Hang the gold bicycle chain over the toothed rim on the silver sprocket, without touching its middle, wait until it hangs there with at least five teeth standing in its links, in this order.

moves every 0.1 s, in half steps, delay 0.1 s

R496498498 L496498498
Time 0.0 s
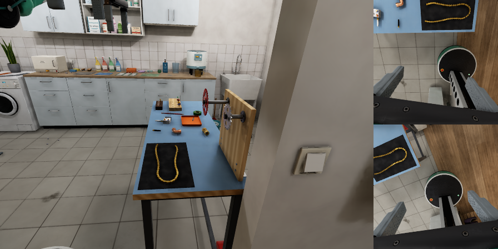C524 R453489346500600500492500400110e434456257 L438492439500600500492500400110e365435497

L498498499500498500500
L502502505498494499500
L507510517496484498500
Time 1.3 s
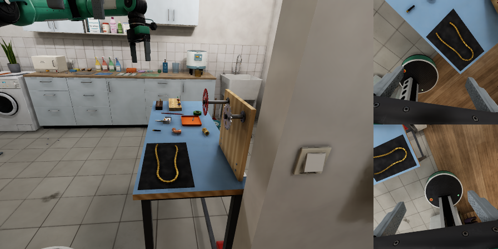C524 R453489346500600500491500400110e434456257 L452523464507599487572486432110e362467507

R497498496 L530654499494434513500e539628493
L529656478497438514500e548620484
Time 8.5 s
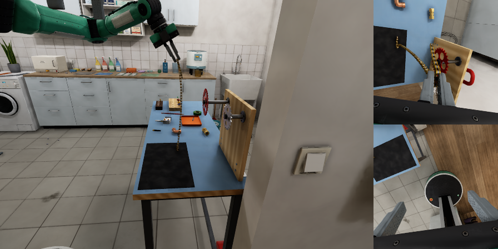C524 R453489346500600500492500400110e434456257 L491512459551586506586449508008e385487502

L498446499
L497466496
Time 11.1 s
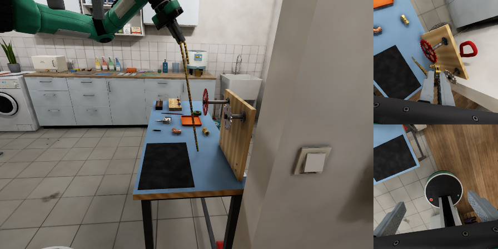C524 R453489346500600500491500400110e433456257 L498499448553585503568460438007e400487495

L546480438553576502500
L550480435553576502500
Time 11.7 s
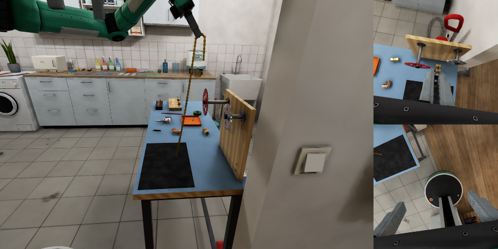C524 R453489346500600500491500400110e434456257 L513495431553584506503505400007e418484482

L561492459553576506500e553470446
L555496465551574505500
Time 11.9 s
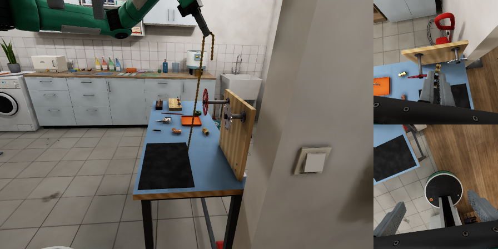C524 R453489346500600500491500400110e434456257 L522494425553585507469527409007e426479474

L548498470547572503500
L539502479543568503500
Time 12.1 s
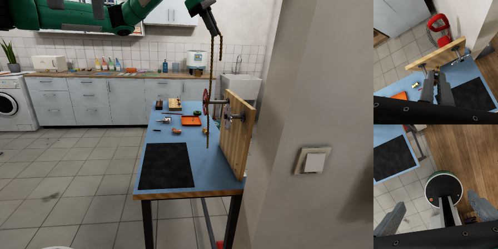C524 R453489346500600500491500400110e434456257 L526494422553585508451537421007e428478472

L532500485538562503500
L525500490532554503500
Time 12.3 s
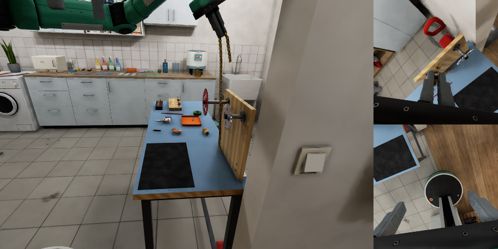C524 R453489345500600500491500400110e434456257 L531494420553585507433547442007e431477469

L521500493529546501500
L515500496522538500500
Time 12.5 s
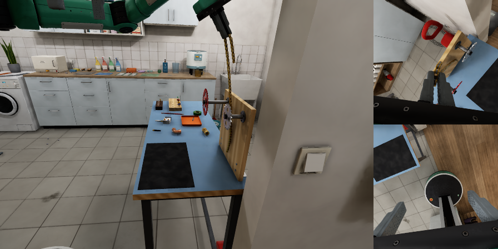C524 R453489346500600500491500400110e434456257 L534495419553585507423551463007e432476466

L513498497518530500500
L507496499513520500500
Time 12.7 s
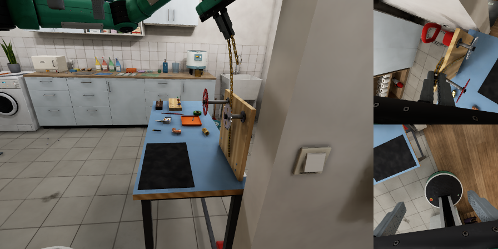C524 R453489346500600500492500400110e434456257 L537495419553584506418553481008e433476465

L503496499509512500500
hold
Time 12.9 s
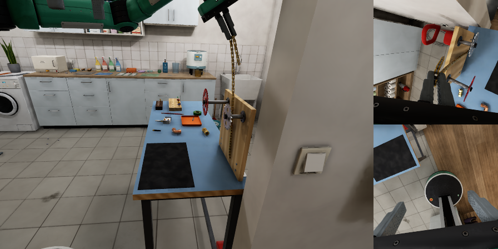C524 R453489346500600500491500400110e434456257 L538496419553584506417554488007e433475465

L496496498501502498500
hold
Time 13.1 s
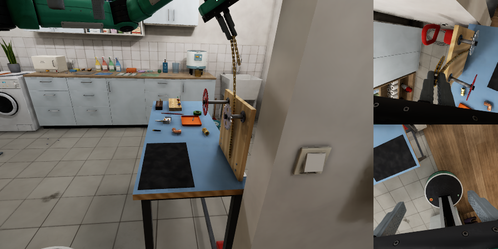C524 R453489346500600500492500400110e434456257 L538496419553584506416554491008e434475465

hold
hold
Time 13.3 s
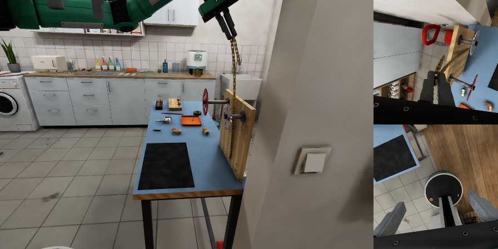C524 R453489346500600500491500400110e434456257 L538496419554584506416554491008e433475465

hold
hold
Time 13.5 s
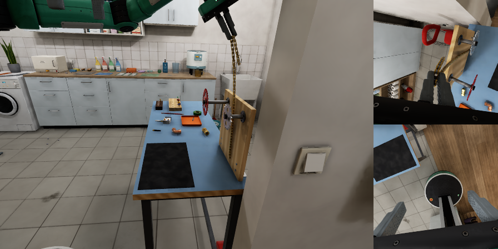C524 R453489346500600500492500400110e434456257 L538496419554584506416554491008e433475465

hold
hold
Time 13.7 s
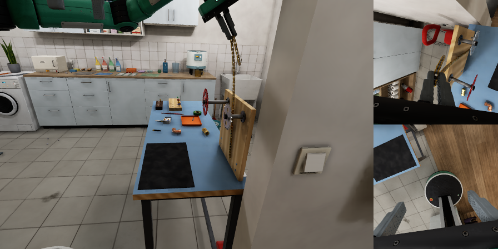C524 R453489346500600500492500400110e434456257 L538496419554584506416554491008e433475465

hold
hold
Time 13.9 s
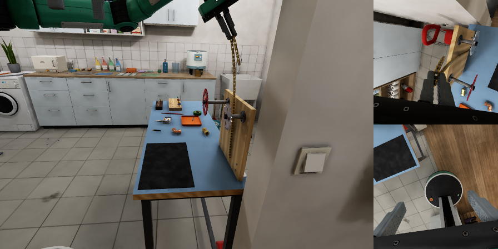C524 R453489346500600500492500400110e434456257 L538496419554584506416554491008e433475465

hold
hold
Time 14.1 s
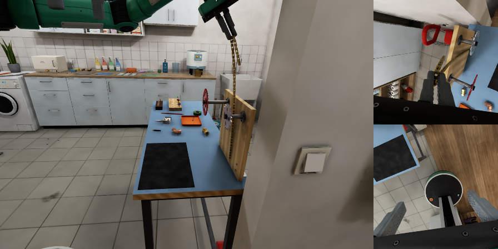C524 R453489346500600500491500400110e434456257 L538496419554584506416554491008e433475465

hold
hold
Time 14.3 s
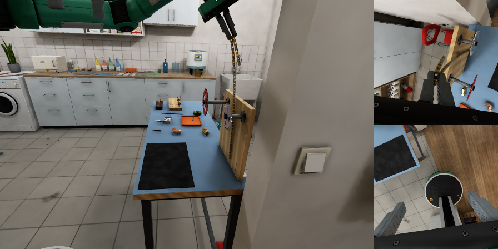C524 R453489346500600500492500400110e434456257 L538496419554584506416554491008e433475465

hold
hold
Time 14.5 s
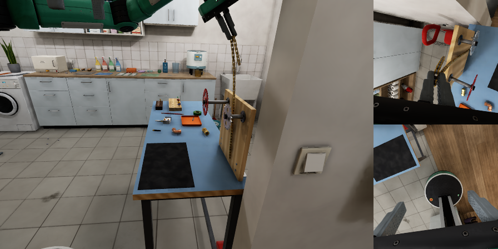C524 R453489346500600500492500400110e434456257 L538496419554584506416554491008e433475465

hold
hold
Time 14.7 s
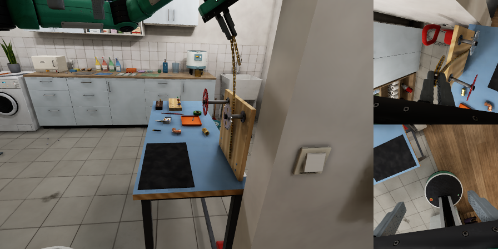C524 R453489346500600500492500400110e434456257 L538496419554584506416554491008e433475465

hold
hold
